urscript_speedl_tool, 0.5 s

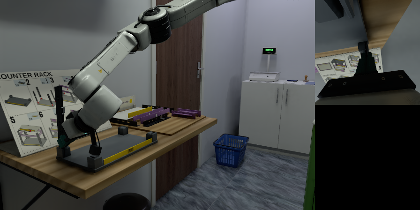R -285 254 743, -66 60 45, -56 1 -83, 5. Base. Camera 318, 0 18 98, 100 0 0

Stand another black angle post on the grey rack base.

speedl(in_tool([0.000, 0.000, 0.000, 0.00, 0.00, 0.00]), a=5)
rq_move(211)
set_base([0.000, 0.000, 0.000])
